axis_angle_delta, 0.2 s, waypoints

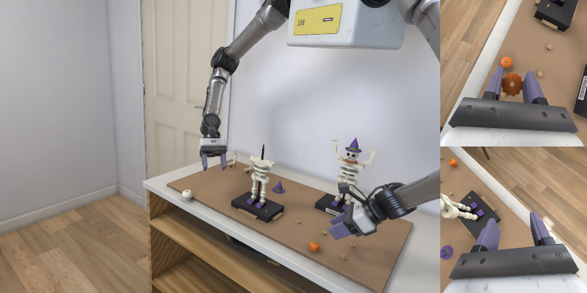R 301 -185 960, 10 72 -69, 99 -12 1, 58. L 51 187 895, 50 -50 -71, -71 -71 0, 38. Base. Camera 623 754 1366, -32 -89 -32, -94 32 5

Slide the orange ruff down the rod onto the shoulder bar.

right position: 2.3 -1.3 -2.1; rotation: -0.05 0.02 -1.00 10.1
left position: 1.4 -4.2 3.0; rotation: -0.84 -0.51 -0.20 0.2; gripper: 3.6
base: 0.0 0.0 0.0
